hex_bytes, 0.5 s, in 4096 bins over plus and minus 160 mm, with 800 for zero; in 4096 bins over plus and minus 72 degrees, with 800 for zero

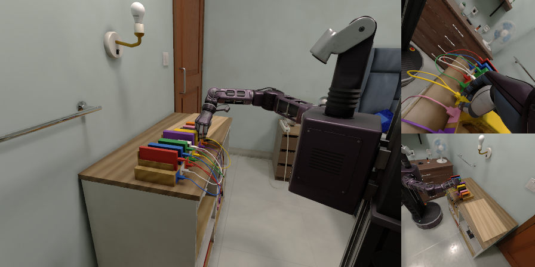R 21 338 877, -14 99 -1, -33 -5 -94, 8, tips 14 26 104, 20 47 106, 6 47 105, -9 36 47, -19 35 42. Base. Camera 1214, 1 34 94, 100 -3 0

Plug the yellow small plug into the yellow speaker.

7DB801803800800800FFF800800800800800800800800800800800800800800800800800800
